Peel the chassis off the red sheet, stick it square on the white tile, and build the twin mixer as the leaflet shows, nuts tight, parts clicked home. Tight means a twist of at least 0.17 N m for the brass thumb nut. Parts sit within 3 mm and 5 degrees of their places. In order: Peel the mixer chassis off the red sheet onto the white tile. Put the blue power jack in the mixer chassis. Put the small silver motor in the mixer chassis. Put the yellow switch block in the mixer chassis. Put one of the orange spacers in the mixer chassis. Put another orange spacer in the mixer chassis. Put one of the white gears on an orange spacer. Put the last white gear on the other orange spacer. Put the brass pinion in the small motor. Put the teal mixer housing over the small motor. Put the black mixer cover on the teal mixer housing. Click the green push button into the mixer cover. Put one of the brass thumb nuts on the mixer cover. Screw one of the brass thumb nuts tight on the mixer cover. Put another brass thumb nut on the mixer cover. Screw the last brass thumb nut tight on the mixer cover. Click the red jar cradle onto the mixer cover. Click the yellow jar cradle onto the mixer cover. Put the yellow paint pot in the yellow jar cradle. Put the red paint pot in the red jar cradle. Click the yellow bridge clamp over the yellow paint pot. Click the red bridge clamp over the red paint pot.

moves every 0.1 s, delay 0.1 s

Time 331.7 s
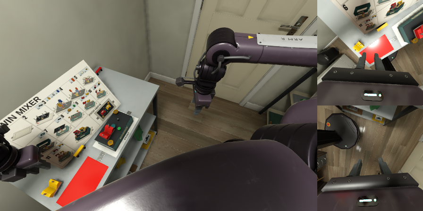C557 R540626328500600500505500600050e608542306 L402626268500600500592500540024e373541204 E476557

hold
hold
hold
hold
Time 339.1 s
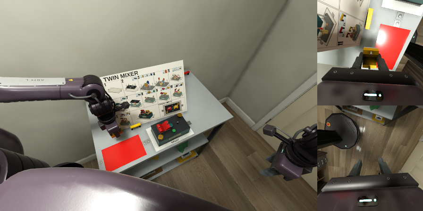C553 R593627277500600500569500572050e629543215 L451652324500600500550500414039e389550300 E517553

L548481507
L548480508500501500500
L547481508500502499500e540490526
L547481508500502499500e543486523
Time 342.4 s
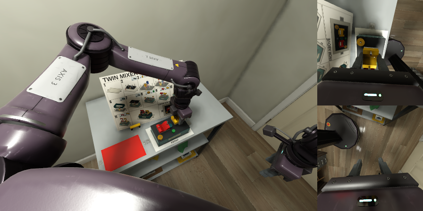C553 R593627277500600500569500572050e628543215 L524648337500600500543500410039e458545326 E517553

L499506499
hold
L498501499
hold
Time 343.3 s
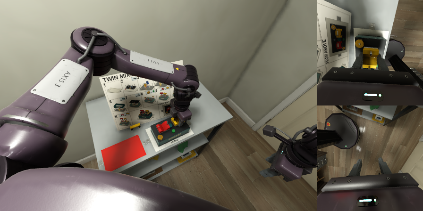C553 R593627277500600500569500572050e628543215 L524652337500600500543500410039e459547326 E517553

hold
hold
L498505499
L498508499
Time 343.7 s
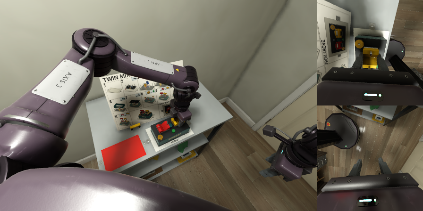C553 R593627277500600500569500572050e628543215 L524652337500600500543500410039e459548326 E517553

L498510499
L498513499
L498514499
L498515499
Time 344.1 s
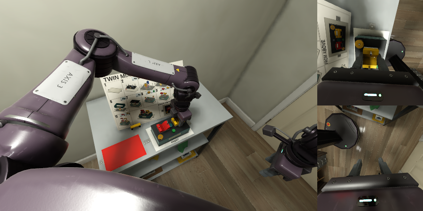C553 R593627277500600500569500572050e629543216 L525653338500600500543500410039e460548327 E517553

hold
hold
L498508499
L498502499500500500511
L498501499
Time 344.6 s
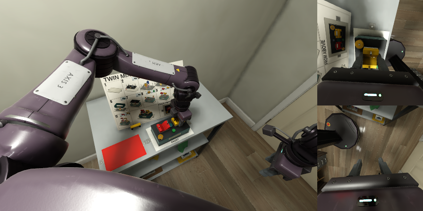C553 R593627277500600500569500572050e629543217 L525653338500600500543500410039e460548327 E517553

hold
hold
L498501499
hold
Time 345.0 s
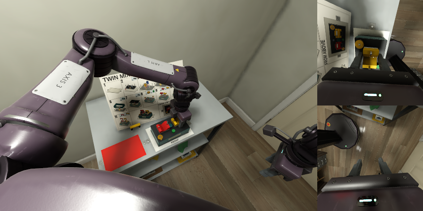C553 R593627277500600500569500572050e628543215 L524653337500600500543500410050e459548326 E517553

hold
hold
L499485499
L497472499500499500494
L490468500500494500500
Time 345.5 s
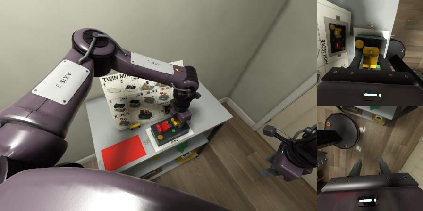C553 R593627277500600500569500572050e628543215 L524651337500600500543500410050e459547326 E517553

L481471499500488500500
L476480500501485499500
L473490500501483499500
L473495500500482499500e475497499
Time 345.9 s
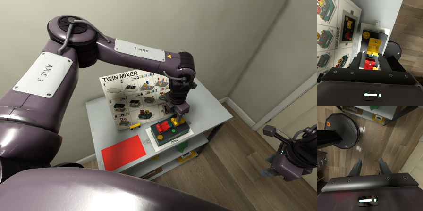C553 R593627277500600500569500572050e628543215 L518639337501600501556500417044e449541327 E517553

L474497500500481498500
L474498500501482498500
L473498500501482499500
L472499500500482499500
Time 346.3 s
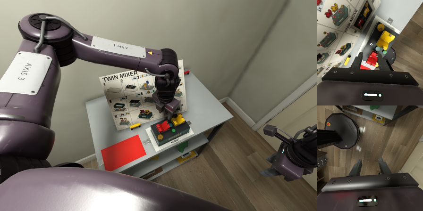C553 R593627277500600500569500572050e629543214 L507637338503600502577499436044e436540326 E517553

L472499500500482498500
L473499500500482498500
L473500500500482498500
L473500500500482498500
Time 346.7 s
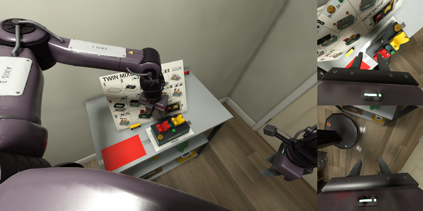C553 R593627277500600500569500572050e629543214 L495636338505600504592497460044e423542323 E517553

L473499500500482498500
L473499500501482498500
L473499500501482498500
L474499500500482498500e476500486
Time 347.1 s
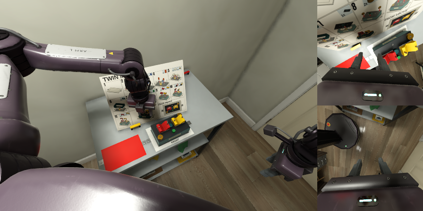C553 R593627277500600500569500572050e629543215 L483636338507600506599494487044e411543317 E517553

L474499500500482497500
L474499501501482497500
L473500500500482497500
L473499500500482497500
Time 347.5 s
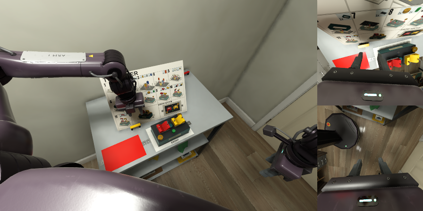C553 R593627277500600500569500572050e629543215 L472636339509599509598490515044e399545310 E517553

L474499500501482497500
L474500500501482497500
L474500500501483496500
L474499500501483496500
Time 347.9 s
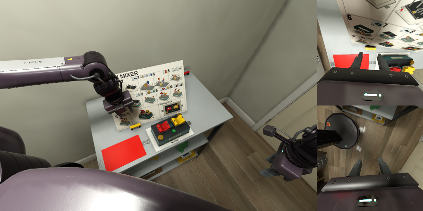C553 R593627277500600500569500572050e629543215 L460636340511599512590485542044e389547300 E517553

L474499500501482495500
L475499500500482495500
L475499500500483495500
L474499499501483495500
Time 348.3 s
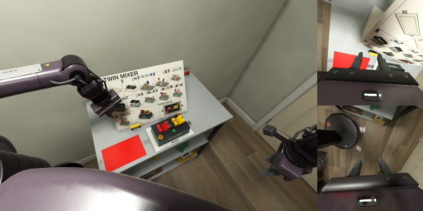C553 R593627277500600500569500572050e629543215 L449636340514598516574478564044e381550288 E517553

L474499498501483494500
L475499499501483494500
L475499500501483494500
L476500503501483493500
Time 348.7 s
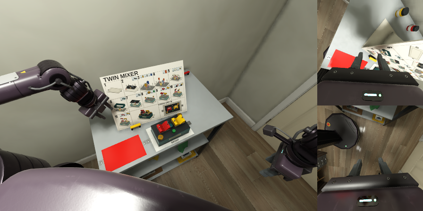C553 R593627277500600500569500572050e629543215 L438636340518596522552472581044e375552274 E517553

L478502507501483493500e496506479
L484504513501484493500
L491506518502484492500
L495508522501484491500
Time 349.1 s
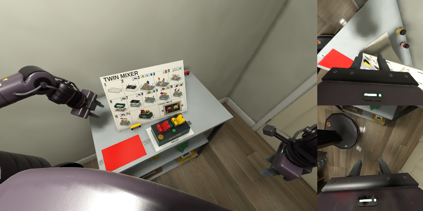C553 R593627277500600500569500572050e629543216 L429637345522593528526467590044e373553265 E517553

L499508525501484491500
L501508526502485490500
L501508525502485490500
L500508524502485489500
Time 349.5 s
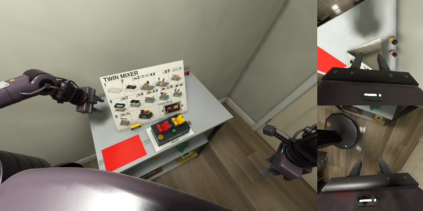C553 R593627277500600500569500572050e629543215 L428641355527589536499463593044e374553269 E517553

L499507524502486489500
L498507523501486488500
L498507523501486488500
L499507523502487488500
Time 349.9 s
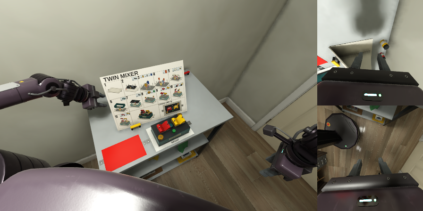C553 R593627277500600500569500572050e629543215 L427645367534583544472465589044e376552275 E517553

L502506523502487488500
L504506523501487487500
L506505523501487487500
L507505523501488487500
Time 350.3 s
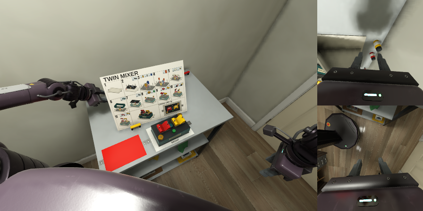C553 R593627277500600500569500572050e629543215 L428648378539576552448471580044e379552282 E517553

L507505523501488486500
L506506523500488486500
L506505523500489486500
L505504521501490487500
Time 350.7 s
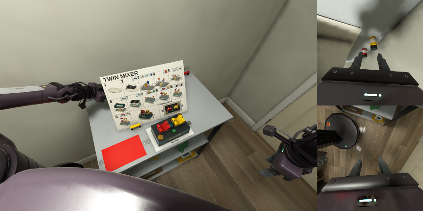C553 R593627277500600500569500572050e629543215 L431651388544567560429484569044e383555291 E517553

L504504517501491488500
L503502513500493491500
L503501508500496494500
L502500503501498497500
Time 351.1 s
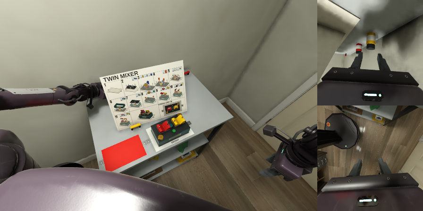C553 R593627277500600500569500572050e629543215 L433654396546559566419498559044e388559297 E517553

hold
L500498499500500500500
hold
hold
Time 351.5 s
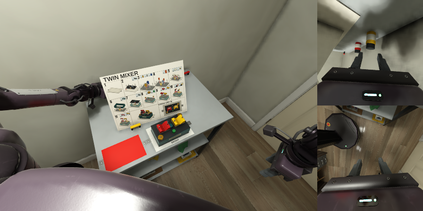C553 R593627277500600500569500572050e629543215 L433654398547557567418500557044e388560298 E517553

hold
hold
L501499499
hold
L501499499
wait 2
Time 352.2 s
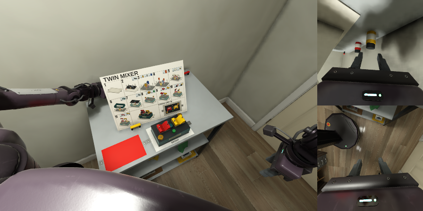C553 R593627277500600500569500572050e629543215 L433654398547557567418500557044e389560298 E517553

L501506498
L501514497
L500514498
L500510499
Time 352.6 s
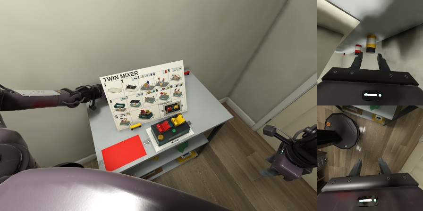C553 R593627277500600500569500572050e629543215 L434658397547557567418500557044e390562299 E517553

L500504499
hold
hold
L500499499500500500495
hold
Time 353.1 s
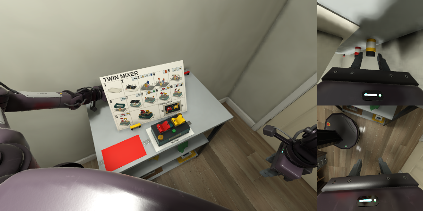C553 R593627277500600500569500572050e629543215 L433660398547557567418500557044e391564300 E517553

hold
hold
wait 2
L500499498500500500495
L500499499500500500495
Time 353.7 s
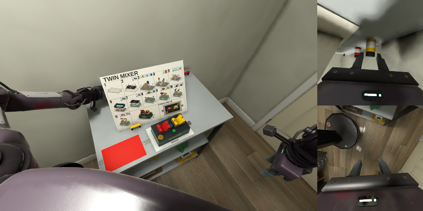C553 R593627277500600500569500572050e629543215 L434660398547557567418500557039e391564300 E517553

L500499499500500500495
L501499499500500500495
L501499499500500500495
L501498499501500500495
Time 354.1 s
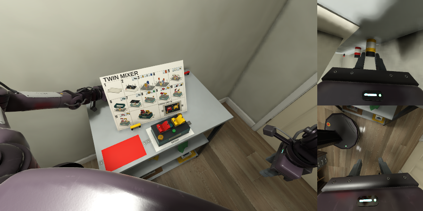C553 R593627277500600500569500572050e629543215 L434660397547558567418500557029e391564300 E517553

L500498499501500500495
hold
L500499499500500500495
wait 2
L500485498500500501500
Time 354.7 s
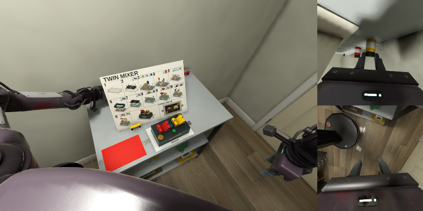C553 R593627277500600500569500572050e629543215 L434660398547557567418500557027e391564300 E517553

L499471495500501502500
L494469485501504507500
L489475474501507513500
L487482468501508516500
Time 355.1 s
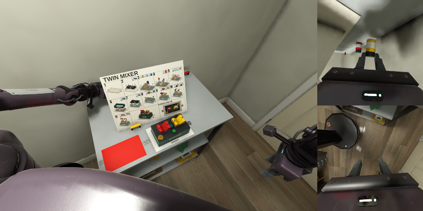C553 R593627277500600500569500572050e629543214 L432651395546559566420495559027e385558294 E517553

L487487467501509516500
L490491467500510516500
L494491467499509517500
L499490465499509517500
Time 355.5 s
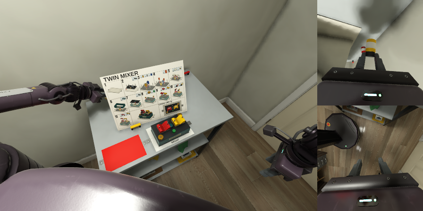C553 R593627277500600500569500572050e629543215 L427645379537570561434474570027e377552277 E517553

L504488463499509517500
L506487461499509516500
L507487460498509516500
L507488460498509516500
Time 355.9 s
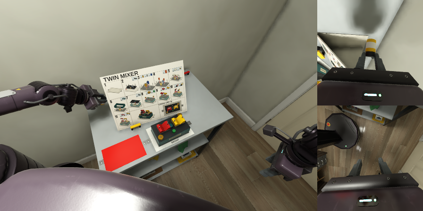C553 R593627277500600500569500572050e629543215 L427640365527578556450462578027e374551268 E517553

L509488462498510516500e497501484
L514489465498510515500
L521489469498511515500
L528492475498512515500
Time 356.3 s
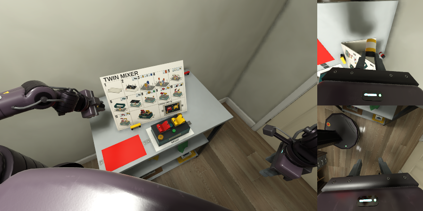C553 R593627277500600500569500572050e629543216 L432635349516585551473454585027e373551261 E517553

L534494482498512514500
L537497488498512514500
L539498492498513513500
L541499494499513513500
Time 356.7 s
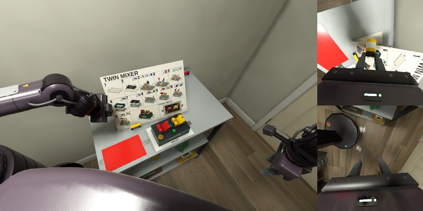C553 R593627277500600500569500572050e629543216 L445633340505588547500453588027e376551277 E517553

L541499495499513513500e544499571
L542499495499514512500e553493565
Re500500501 L543499496499514512500e562484560
L542499495499514513500e572474552
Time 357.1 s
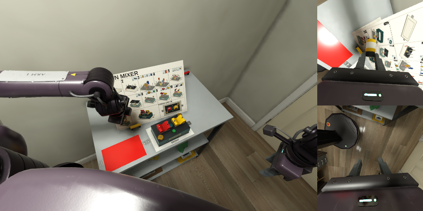C553 R593626277500600500569500572050e629543215 L464632338498589545527457586027e394549305 E517553

L544499495499514513500e577466541
L543500495500515512500e580468528
L544498494500515512500e581467515
L544498493499514512500e581469504
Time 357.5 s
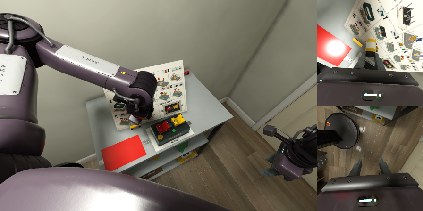C553 R593627277500600500569500572050e629543215 L482632336490588546552466578027e427537323 E517553

L543499494499514512500e578472493
L544499494499515512500e575474484
L544499494499515512500e568483479
L544500495499514512500e558499480
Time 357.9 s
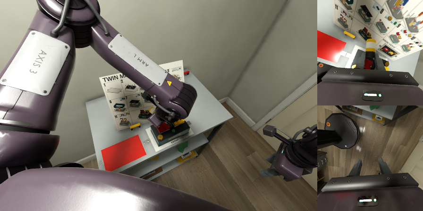C553 R593627277500600500569500572050e628543215 L502632334483586547573479565027e462524321 E517553

L543502495499514512500
L540508495499512511500
L534513496499510509500
L519517497500507506500
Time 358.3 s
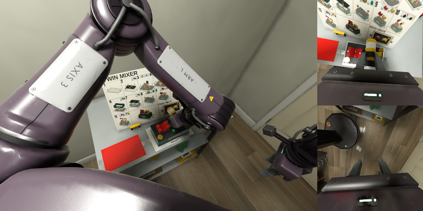C553 R593627277500600500569500572050e628543215 L521634333477584550587495549027e485526312 E517553

L506516498e511519498
L500510499500501500500
hold
hold
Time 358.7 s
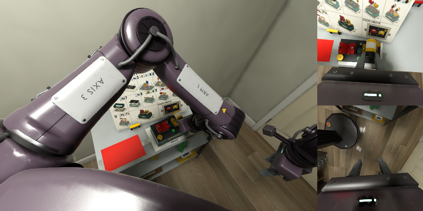C553 R592627277500600500569500572050e628543215 L526640332475582551590500543027e491534310 E517553

hold
L499503499501500500500
L498508500
L498510500
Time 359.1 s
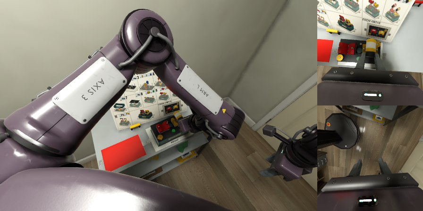C553 R593627277500600500569500572050e628543215 L527641332476582552590500543027e492534310 E517553

L498509499
L498507499
L499505499
L499503499
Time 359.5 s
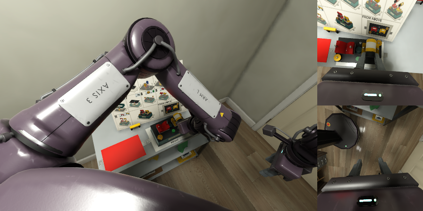C553 R593627277500600500569500572050e628543215 L526645332476582552590500543027e493537310 E517553

hold
hold
hold
L499500499500500500510
hold
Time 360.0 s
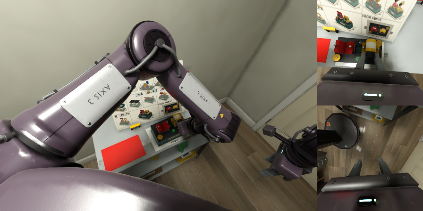C553 R593627277500600500569500572050e628543215 L526646332475582552590500543027e493538310 E517553

hold
hold
hold
hold
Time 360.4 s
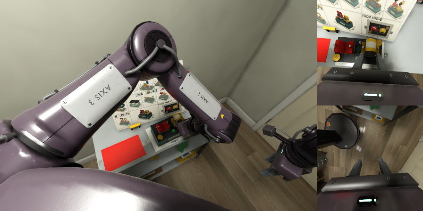C553 R593627277500600500569500572050e628543215 L526646332475582552590500543037e493538309 E517553

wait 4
L498500500
L497500500
hold
hold
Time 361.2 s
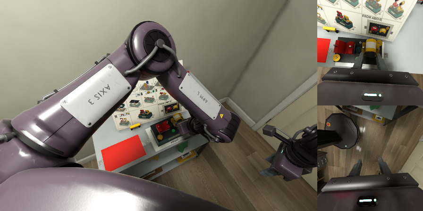C553 R593627277500600500569500572050e628543215 L526646332475582552590500543037e493538310 E517553

L499499499
L499497499
L497486499500499499500
L492474500500498498508
L476474501500495494500
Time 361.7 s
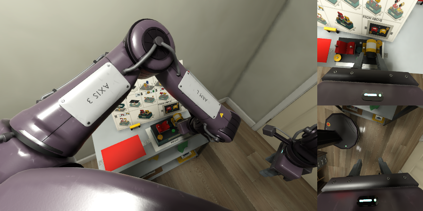C553 R593627277500600500569500572050e628543215 L526644332475582552590500543037e492536310 E517553

L460480503499490489500e455476520
L450489504499487487500e446480521
L448495505499487487500e442488519
L449499504499487487500e439492515
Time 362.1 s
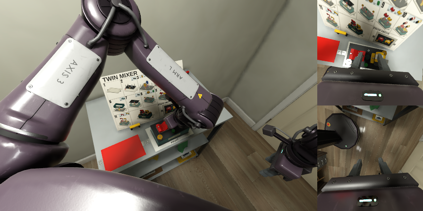C553 R593627277500600500569500572050e628543215 L511635334480585548583488555045e473526318 E517553

L450499503499486487500e437493509
L450500502498486487500e433496503
L450500503498487487500e427499496
L450500504498487487500e423501487
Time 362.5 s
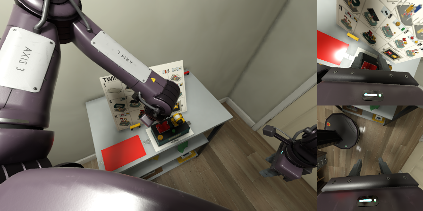C553 R593627277500600500569500572050e628543215 L489635336489589543566474571045e445523322 E517553

L450500504498486488500
L451500504498486488500
L452500503498487488500
L457500502499488489500
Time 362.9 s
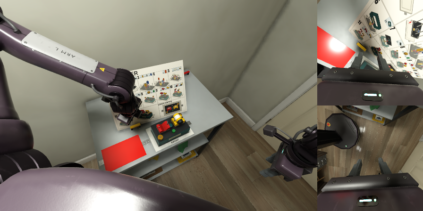C553 R593627277500600500569500572050e629543215 L468635338498592539543466583045e410525313 E517553

L462500502499489490500
L464500502499490490500
L464501502499490490500
L465501502499490490500e477549439
